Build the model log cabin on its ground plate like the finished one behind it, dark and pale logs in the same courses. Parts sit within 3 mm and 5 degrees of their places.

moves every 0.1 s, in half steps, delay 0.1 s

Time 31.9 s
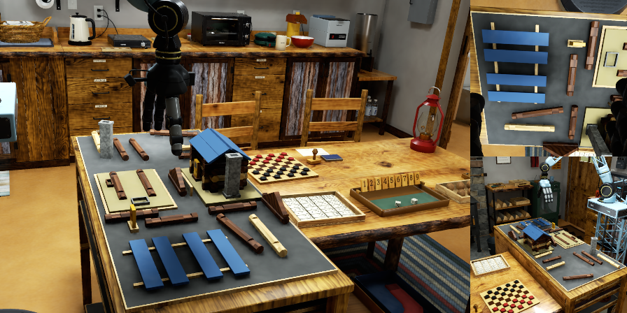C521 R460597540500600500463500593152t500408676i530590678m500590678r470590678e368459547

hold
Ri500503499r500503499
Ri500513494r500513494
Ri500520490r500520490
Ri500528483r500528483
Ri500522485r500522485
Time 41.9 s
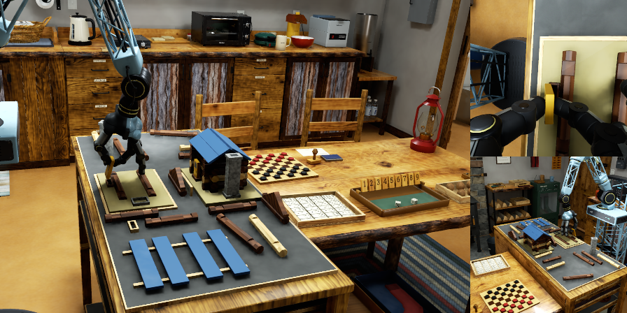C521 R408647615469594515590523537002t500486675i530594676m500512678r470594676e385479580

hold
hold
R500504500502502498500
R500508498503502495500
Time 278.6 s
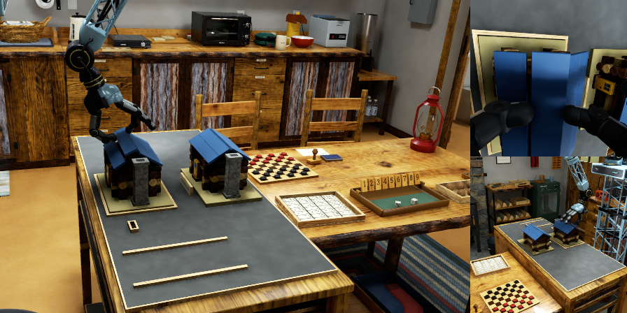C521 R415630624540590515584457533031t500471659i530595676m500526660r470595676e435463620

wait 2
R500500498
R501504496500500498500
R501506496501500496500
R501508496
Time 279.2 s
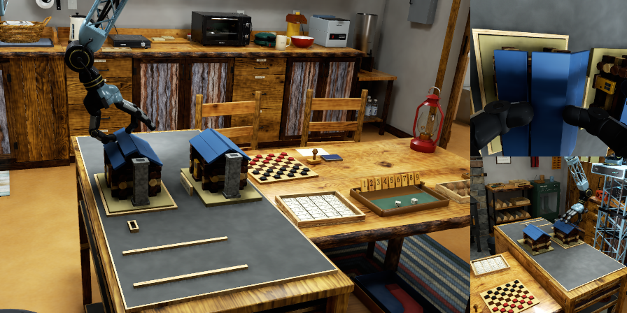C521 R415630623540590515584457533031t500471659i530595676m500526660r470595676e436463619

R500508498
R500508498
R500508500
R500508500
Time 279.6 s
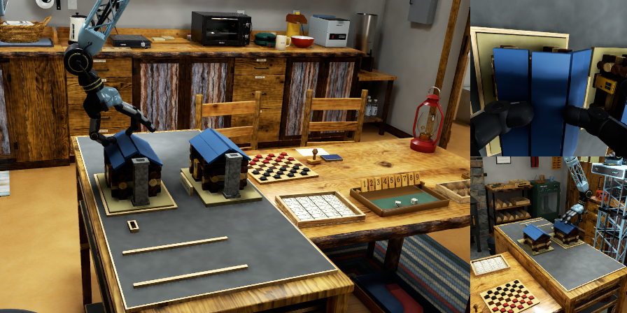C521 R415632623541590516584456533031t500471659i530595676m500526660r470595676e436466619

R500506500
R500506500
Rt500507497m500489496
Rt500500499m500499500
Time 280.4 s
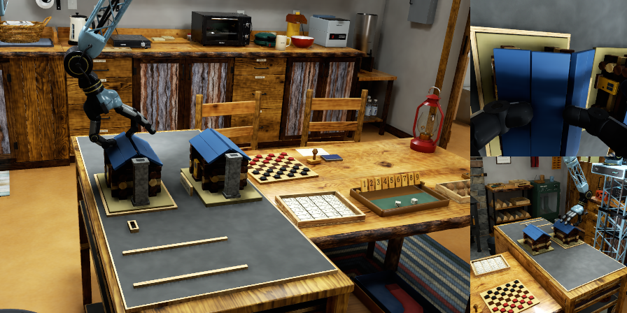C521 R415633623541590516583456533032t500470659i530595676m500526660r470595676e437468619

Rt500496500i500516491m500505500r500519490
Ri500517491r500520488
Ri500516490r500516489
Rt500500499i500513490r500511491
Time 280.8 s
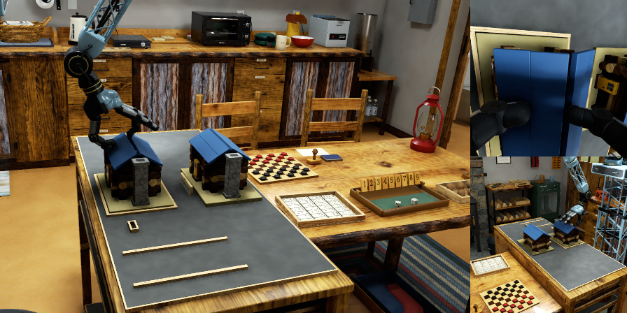C521 R415633623541590516584456533040t500467659i530608669m500530660r470612667e437468619

Ri500511491r500512490
hold
Ri500505496r500505496
Rr500503497
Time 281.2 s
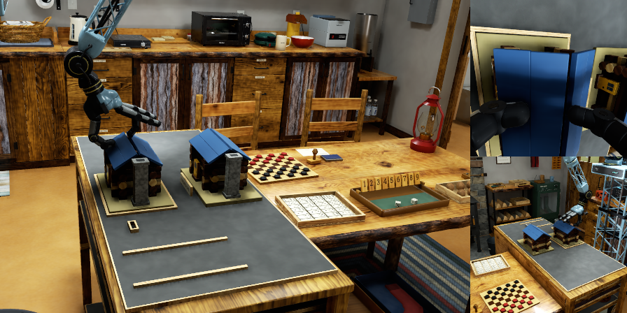C521 R415633623541590516584456533041t500467658i530622659m500531661r470622660e437468619

hold
R498494500
R497484497
R495466497499500504500e494458489
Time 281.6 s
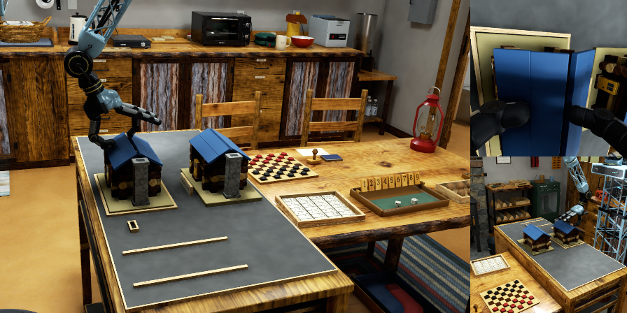C521 R415633623541590516584456533041t500467658i530624657m500531661r470624657e437467619

R497444497495500511500e483414484
R502430500492500519500t500497500m500503499e473380474
R504428501490502527500t500493505m500506504e461368473
R504430499489500530500t500490510m500509510e451368481
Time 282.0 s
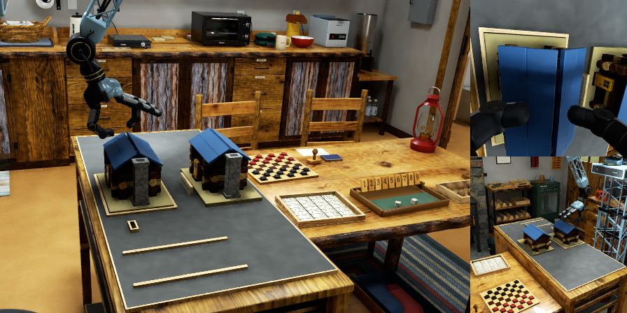C521 R414623622535593513586462534042t500467658i530624657m500532660r470625657e434453616

R504430499489500532500t500488515m500511515
R506428501489500532500t500491512m500507511
R505426503489500530500m500504507
R504430501490500528500t500498503
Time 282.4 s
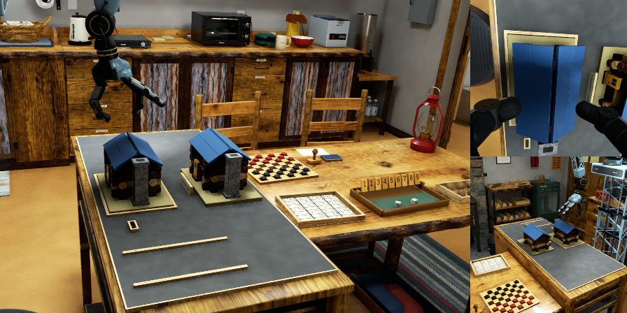C521 R414610622515599506592483536067t500454671i530624657m500544674r470625657e423428614

R502446500491500521500t500500501
R502464502495500513500
R502482500
hold
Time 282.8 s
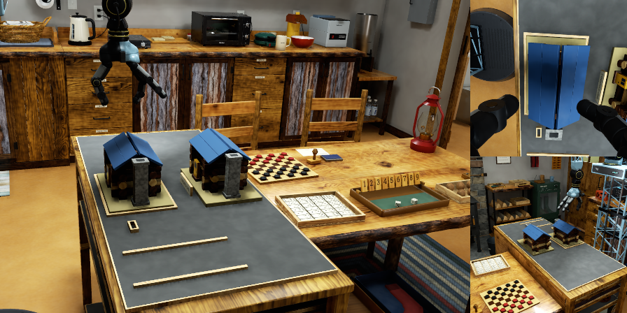C521 R414598623501600501593499537071t500451675i530624657m500546677r470625657e411414618

hold
R500500500
hold
hold
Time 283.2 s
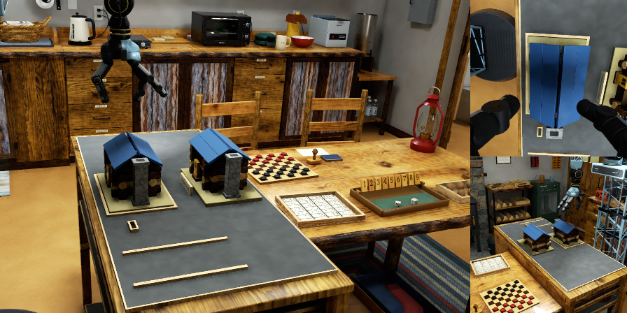C521 R415597622500600500593500537070t500452675i530624657m500546677r470625657e411413618

hold
hold
hold
hold
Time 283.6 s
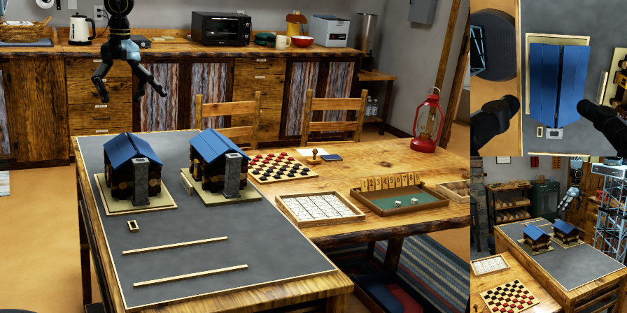C521 R414597622500600500593500537070t500452675i530624657m500546677r470625657e411413618

hold
hold
hold
hold
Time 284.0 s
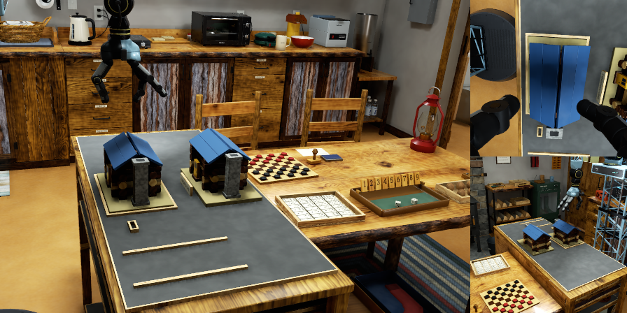C521 R414597623500600500593500537070t500452675i530624657m500546677r470625657e411413618

done
